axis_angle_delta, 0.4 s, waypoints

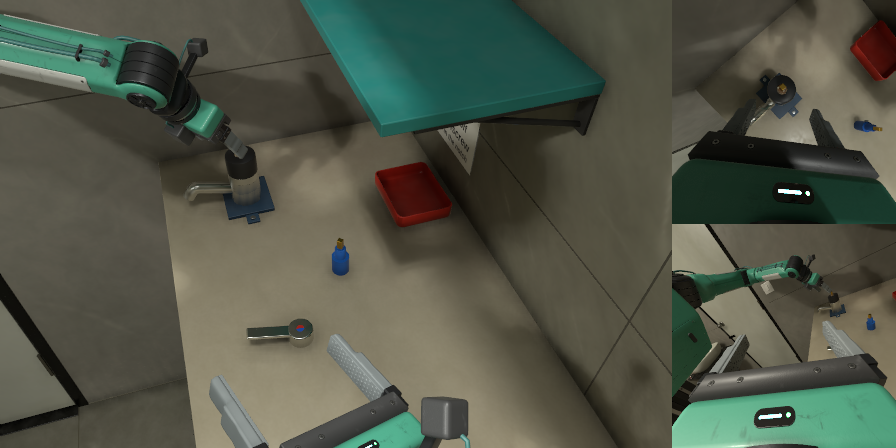R 427 -65 332, -5 100 -7, 94 2 -33, 110. L 586 465 173, 46 19 -87, 38 -92 0, 80. Base. Camera 330 -305 773, 37 59 -72, 84 -55 -1

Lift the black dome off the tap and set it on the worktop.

right position: 0.1 0.0 0.0; rotation: 1.00 0.01 0.00 0.2
left position: 0.4 1.0 -0.8; rotation: 0.19 -0.73 0.65 0.3
base: 0.0 0.0 0.0
